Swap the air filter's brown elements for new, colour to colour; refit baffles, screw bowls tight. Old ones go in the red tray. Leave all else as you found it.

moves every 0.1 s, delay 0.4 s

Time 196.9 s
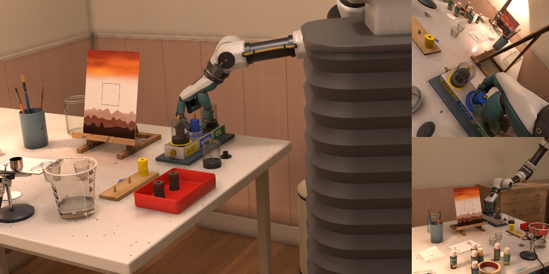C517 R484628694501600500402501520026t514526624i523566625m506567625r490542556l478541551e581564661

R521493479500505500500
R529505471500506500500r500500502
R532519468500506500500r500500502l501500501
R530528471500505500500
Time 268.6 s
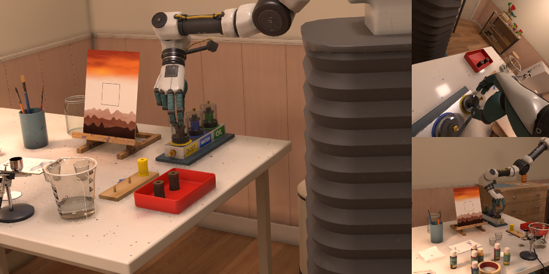C517 R474619678500600500484500401041t515519624i525574626m507575625r490542556l478542551e538551660

R502497498500547501500i500501500m500499500r500499502l500499501
R501498498500547501500i499501500r500499504l501498503
R500498498500546501500i499500500r500499503l501498503
R500499498500544501500l501498503
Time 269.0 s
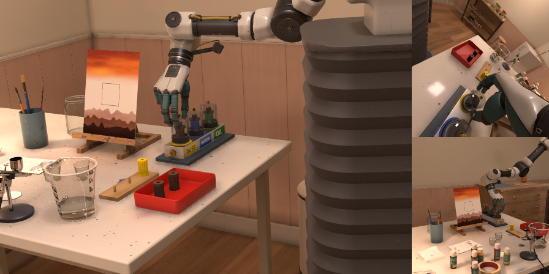C517 R474619679501600500450501414048t515515624i525578626m507579625r490542556l478542551e551556663

R499499498500544500500r500500502l501499503
R500499499500544500500l500500502
R500499499501545500500r500500502l500500502
R500499499501548500500r500500502l500500502
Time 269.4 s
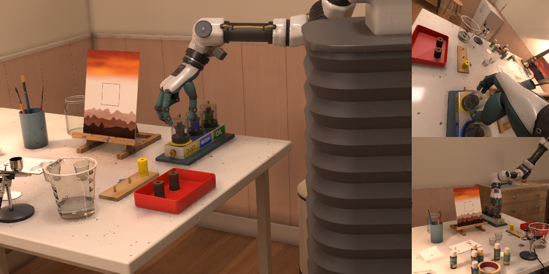C517 R475619678500600500407500464048t515515624i524579625m507578625r490541559l478540554e571562662

R500499499501550500500
R500500499501552499500r500500502l500500502
R500500499501553499500r500500502
R499499499501553499500r500500502
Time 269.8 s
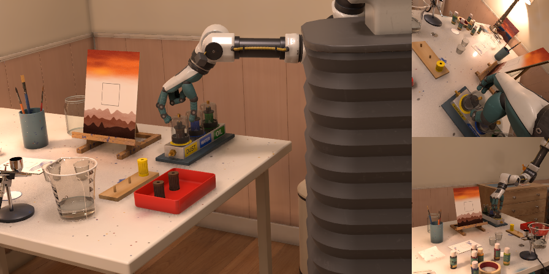C517 R474619678500600499407500537048t515515624i524578626m507578625r490541562l479539557e574572646

R499499499500552499500
R500498499500553499500m500501500r500499501l501500501
R500498499500553499500
R500498499500552499500
